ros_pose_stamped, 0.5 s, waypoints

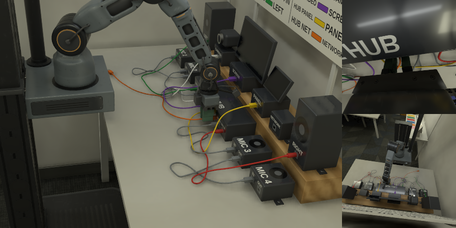R 507 -119 35, 3 0 -100, -1 -100 0, 14. Base. Camera -4 -1450 889, 23 82 -51, 97 -25 4
pose: {position: {x: 0.5072, y: -0.1191, z: 0.0352}, orientation: {x: 1.000, y: -0.005, z: 0.013, w: 0.001}}
gripper: {position: 0.0138}
base: {forward: 0.0000, left: 0.0000, turn_left: 0.000}

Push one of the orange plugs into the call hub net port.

pose: {position: {x: 0.5182, y: -0.1192, z: 0.0294}, orientation: {x: 0.997, y: -0.003, z: 0.077, w: 0.000}}
gripper: {position: 0.0000}
base: {forward: -0.0003, left: 0.0000, turn_left: -0.001}
